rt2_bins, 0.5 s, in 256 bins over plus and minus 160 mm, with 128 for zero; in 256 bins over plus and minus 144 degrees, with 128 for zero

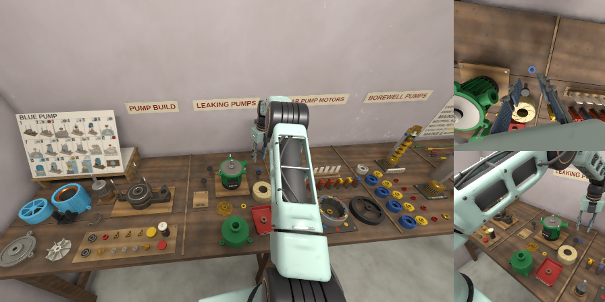R 664 -180 112, -1 0 -100, 29 -96 0, 41. Base. Camera 2 119 779, 73 -14 -66, -19 -98 0

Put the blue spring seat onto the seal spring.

0 131 121 80 128 128 128 179 128 128 128
